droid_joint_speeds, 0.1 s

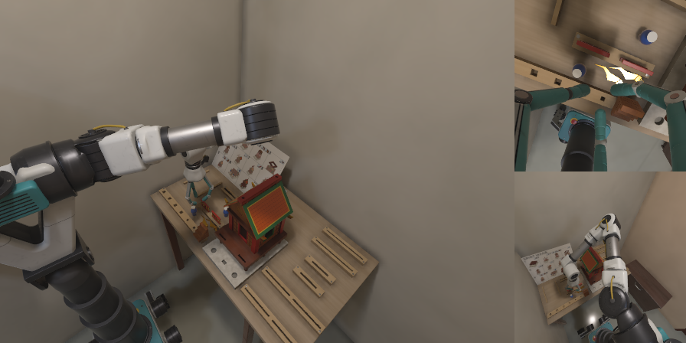R joints 64 124 -106 128 -104 51 11, 118 -478 153, 1 -1 -100, -100 6 -1, 30, tips 0 -21 199, 19 11 199, -19 11 199. Torso joints 509. Base. Camera -578 -183 1037, 54 -48 -69, -61 -79 7

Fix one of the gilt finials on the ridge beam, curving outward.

[0.17, -0.52, -0.69, -0.35, -0.52, -0.38, 0.84, 0.82, 0.000, 0.000, 0.000, 0.000, 0.000, 0.000, 0.000, 0.000, 0.000, -0.001, 0.000, 0.000, 0.00]
